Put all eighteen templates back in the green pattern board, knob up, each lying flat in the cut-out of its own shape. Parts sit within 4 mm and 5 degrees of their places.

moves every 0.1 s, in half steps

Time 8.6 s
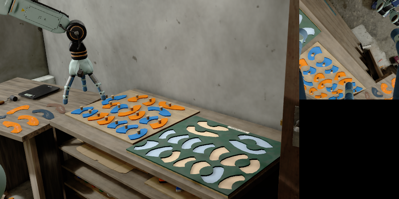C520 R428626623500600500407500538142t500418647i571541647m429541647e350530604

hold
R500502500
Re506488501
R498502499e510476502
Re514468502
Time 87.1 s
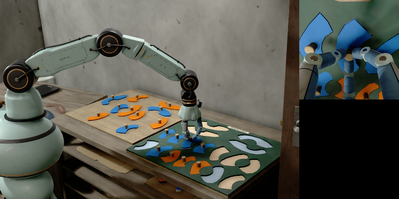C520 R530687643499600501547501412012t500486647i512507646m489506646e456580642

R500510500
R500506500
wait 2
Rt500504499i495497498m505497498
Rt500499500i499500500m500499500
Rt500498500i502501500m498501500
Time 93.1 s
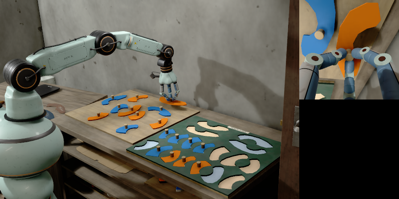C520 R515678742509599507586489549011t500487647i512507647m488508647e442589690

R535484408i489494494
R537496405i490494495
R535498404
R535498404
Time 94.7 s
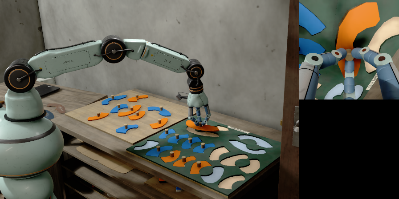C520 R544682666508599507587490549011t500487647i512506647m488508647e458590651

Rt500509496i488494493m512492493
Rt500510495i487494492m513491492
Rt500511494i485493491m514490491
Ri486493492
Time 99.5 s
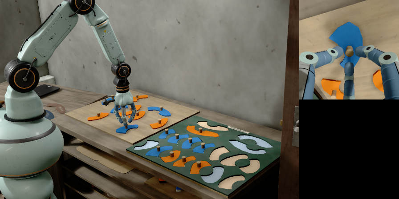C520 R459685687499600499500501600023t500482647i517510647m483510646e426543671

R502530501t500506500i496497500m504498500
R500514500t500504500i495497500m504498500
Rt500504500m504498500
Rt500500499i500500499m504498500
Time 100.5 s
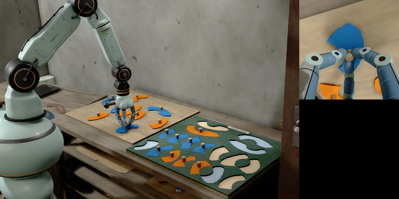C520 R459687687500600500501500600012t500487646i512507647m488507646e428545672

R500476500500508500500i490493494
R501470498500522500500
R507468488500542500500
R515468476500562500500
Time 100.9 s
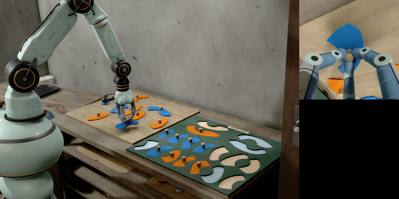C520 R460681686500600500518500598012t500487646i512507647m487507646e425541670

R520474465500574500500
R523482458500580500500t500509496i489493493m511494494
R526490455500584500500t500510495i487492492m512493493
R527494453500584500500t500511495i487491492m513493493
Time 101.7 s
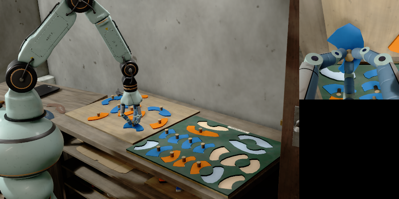C520 R470677668499600500599501517011t500487646i512507646m488507646e428539658

R527500453498584499500
R525500452500582500500
R525500452500584500500
R527500453498584499500
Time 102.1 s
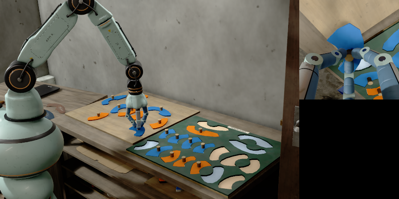C520 R476677657499600500589501455011t500487646i512507646m488507646e431540652

R526502455498584499500
R524504454501582498500
R524508456501582498500
R522512459498582499500
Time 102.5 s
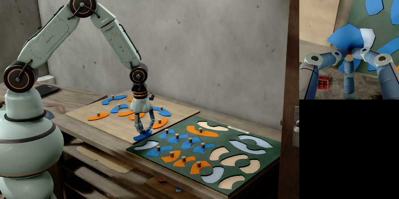C520 R482678647500600501545501411011t500487646i512507646m488507646e434543646

R517516470498572499500
R513518480501558498500
R505520489500536500500
R502516496500516500500
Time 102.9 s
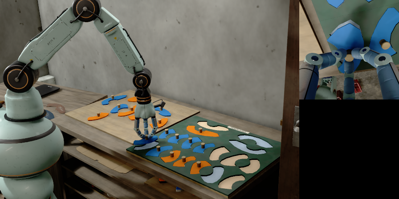C520 R485682642500600500503500400011t500487646i512507646m488507646e438546644

R500510500498506499500t500509495i489493494m511495494
Rt500508496i492494495m509496495
R499500502500500500500
hold
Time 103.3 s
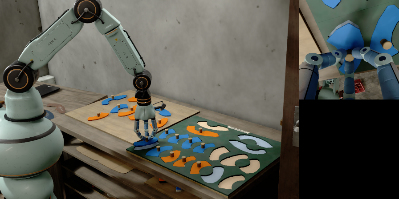C520 R485683642500600500500500400012t500487646i513507647m488508646e438547644

R500500500i490493495m508495496
R500502500
R500508500500502496500
R500514500500502491500
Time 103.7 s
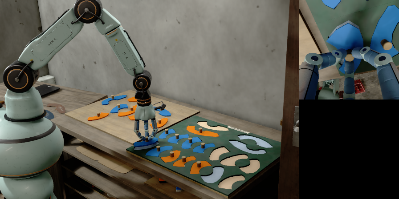C520 R485684642501600500500500400012t500487646i513507647m488507646e438547644

R498518499
R500518500
R500514500
R499512502
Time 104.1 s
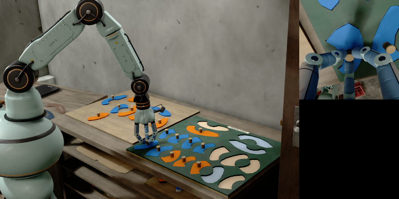C520 R485687642504600500499500400012t500487646i513507647m488507646e440549644

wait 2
R500502500t500506497i492495495m507495496
Rt500502499i497498499m502498499
Rt500499500i501500500m499501500
Rt500497500i503501500m497502500
Rt500497500i503501500
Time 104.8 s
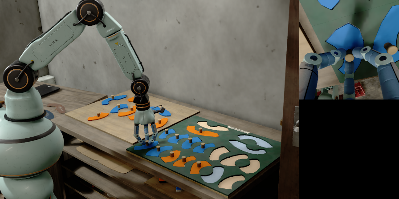C520 R485688642504600500499500400015t500485646i514508647m486508646e440550644

Ri502501500
R500496500t500496500i504503500m497502500
R500478500t500496500
R499458506m497501500
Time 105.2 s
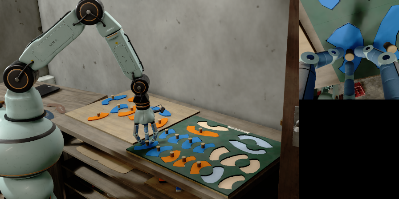C520 R485686642504600500499500400023t500481646i518510647m483510646e439548644

R496450535500492500500t500498500
R492454569498480499500
R491470592497462501500
R490486604497446501500
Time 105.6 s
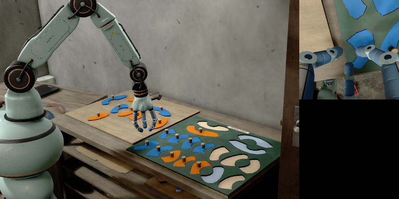C520 R483677655504600499515498401027t500479646i519511647m482511646e433542651

R490496609498434499500
R490500609498428499500
R488500608497426501500
R487500610497426501500
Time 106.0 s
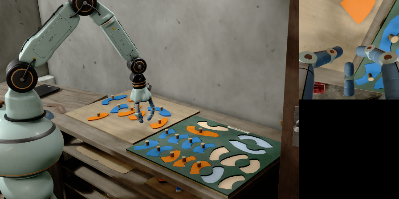C520 R481676679505600499563496422027t500479646i519511647m482511646e430543664

R488502608498428499500
R488502608498426499500
R490500609498426499500
R489500611498426499500
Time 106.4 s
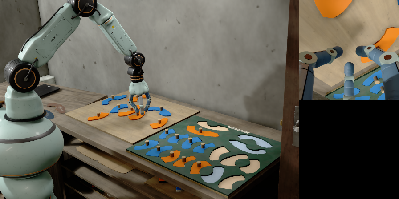C520 R478677699506600499592494461027t500479646i519511647m482511646e427546676

R489500611498426499500
R488500608497426501500
R487500610496426500500
R488500608496426498500
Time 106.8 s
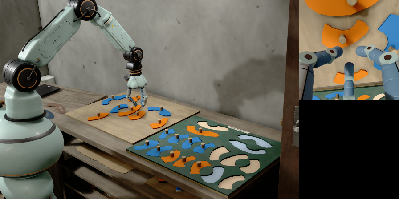C520 R475677726506600499597494523027t500479646i519511647m482511646e425553687

R488500608496426498500
R489500606496426498500
R489502606496428498500
R487502610496426498500
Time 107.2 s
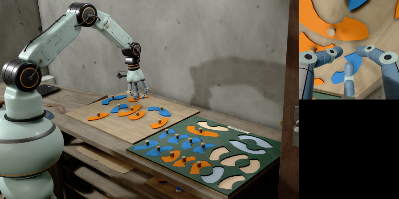C520 R473677750507600500570495571027t500479646i519511647m482511646e422562698

R488500608496426498500
R488500608496426498500
R489504606496432498500
R489506600496438498500
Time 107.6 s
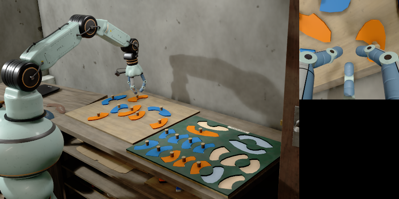C520 R470677774508600500523498597027t500479646i519511647m482511646e420578709

R493510577498456499500
R496514555500474500500
R499510528501488498500
hold
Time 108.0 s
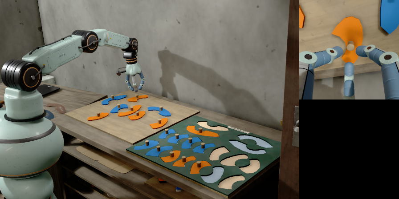C520 R469679786508600500500500600027t500479646i519511647m482511646e418594715

hold
R500500500502500501500
hold
hold
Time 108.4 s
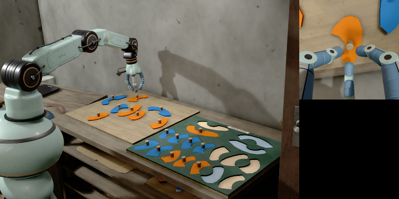C520 R469679786508600501499499600027t500479646i519511647m482511646e418593715

R500524500
R500544500500498500500t500505500i495497499m503498500
R500544500
R501528503i495497499m503498500
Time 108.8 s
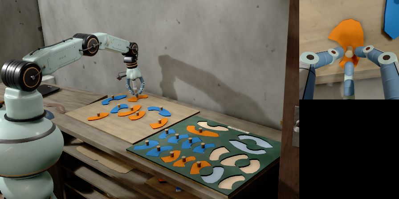C520 R469686786508600501498499600021t500482646i516509646m483509646e419598716

R500514500t500505500i496498500m504498500
R500506500i496498500
Rt500505500m504498500
Rt500501499i498499499m502499499
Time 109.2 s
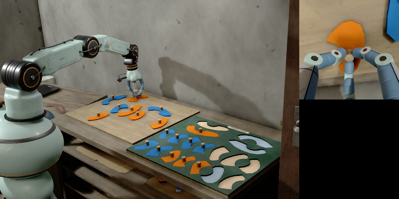C520 R469688786508600501498499600014t500486647i513508647m486508647e419600716

Rt500505497i493496496m507496496
Rt500509495i488493493m512493493
R500496500t500511494i487492492m513492492
R500478500t500510495m512493493
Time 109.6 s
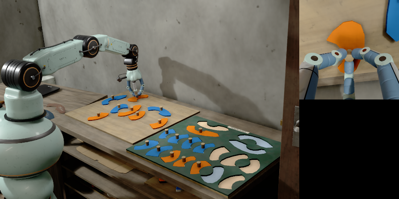C520 R469687786508600501498499600011t500487646i511507646m487507646e419600716

R503458493i488493493
R515450465
R530454435
R542468413
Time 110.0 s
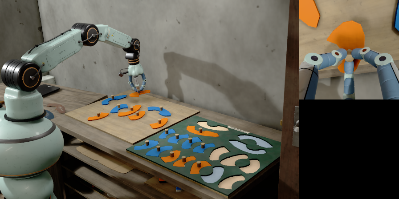C520 R473677777508600502498499600011t500487646i511507646m487507646e420585712

R546486404
R547496402
R547498401
R545500402
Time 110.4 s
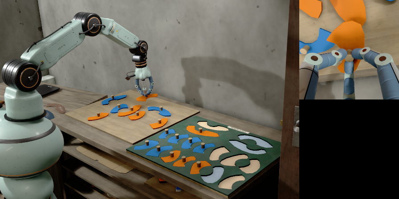C520 R484677755508600502498499600011t500487646i511507646m487507646e426572701

R545500402
R547500402
R547498401
R547498402
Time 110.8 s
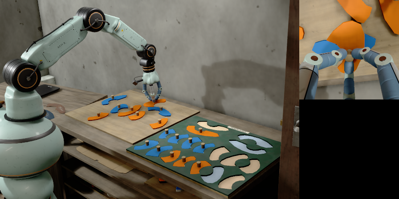C520 R494676734508600502498498600011t500487646i511507646m487507646e432565690

R547500402
R547500401
R547500402
R547500401
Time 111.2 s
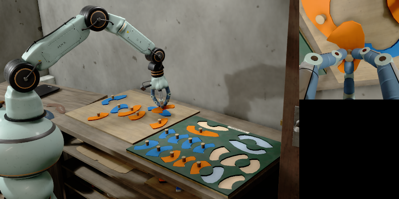C520 R504677712508600502498499600011t500487646i511507646m487507646e437562680

R546500398
R545500402
R547500402
R547500402
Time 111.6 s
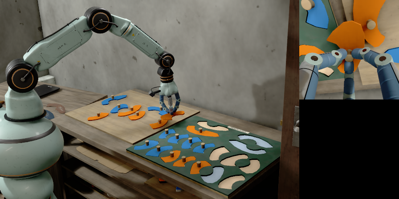C520 R514677690508600502498498600011t500487646i511507646m487507646e443562668

R547500402
R547498402
R546500400
R547500402
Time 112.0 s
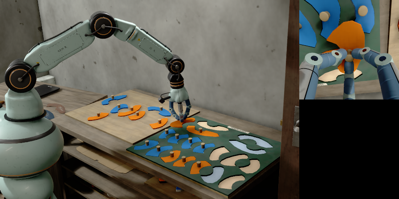C520 R525677669508600502498498600011t500487646i511507646m487507646e448565657

R547500402
R547500402
R547500401
R547500402
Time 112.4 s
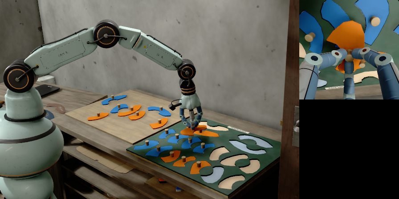C520 R535677648507600502498498600011t500487646i511507646m487507646e453572645

R545500402
R544500404
R544500408
R536502426
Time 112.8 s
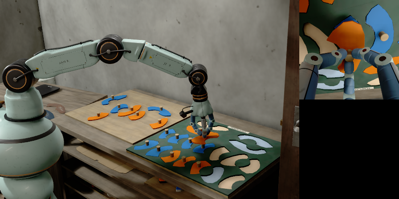C520 R544676629507600502498498600011t500487646i511507646m487507646e457585634

R525502448
R514500473
hold
R500498500498502499500
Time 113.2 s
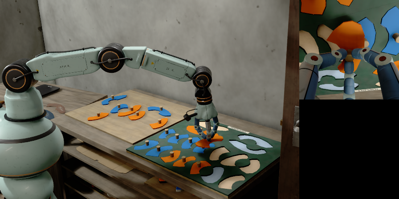C520 R547677622508600501498499600011t500487646i511507646m487507646e458592630

hold
hold
hold
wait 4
B500498500
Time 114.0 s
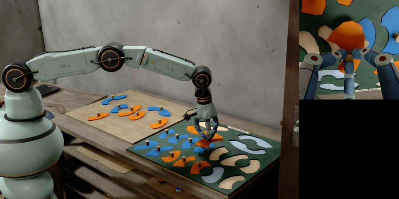C520 R547676622508600501499499600011t500487646i511507646m487507646e458592630

B499491500
B498483501
R502502496 B498476502
B499473503
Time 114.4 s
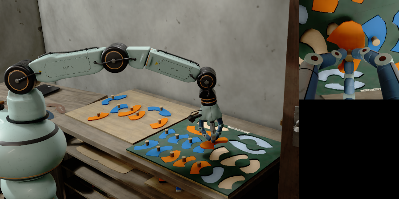C520 R552677617508600501499499600011t500487646i511507646m487507646e462591625

B499473502
B499478502
B499486501
B499494501
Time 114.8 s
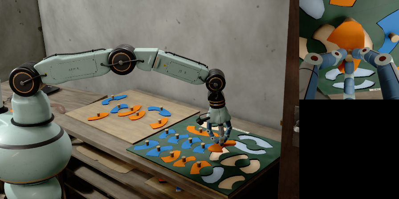C520 R558677611508600501498499600011t500487646i511507646m487507646e469591619

B500494501
B500487501
B501479502
B501474502
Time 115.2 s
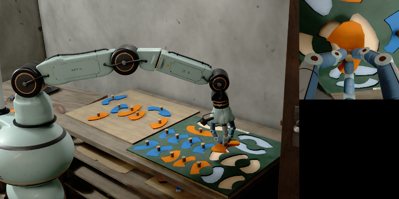C520 R562676608508600501498499600011t500487646i511507646m487507646e473591615

B500473502
B500476502
B500484502
B500493501
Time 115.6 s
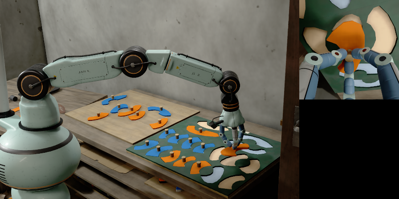C520 R569677602508600501497499600011t500487646i511507646m487507646e480591609

hold
R497498503
hold
hold
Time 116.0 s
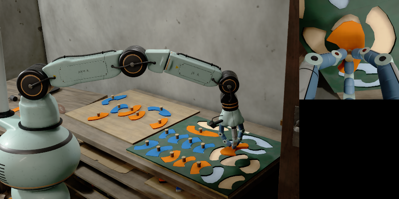C520 R568677603508600501497499600011t500487646i511507646m487507646e480591609

hold
hold
R498514499501496503500
R499530497500494504500
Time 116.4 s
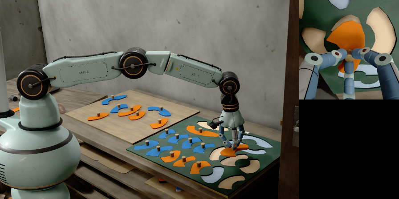C520 R568679602507600501495499600011t500487646i511507646m487507646e480593608

R499540497501496503500
R501536498
R498530499
R500522500
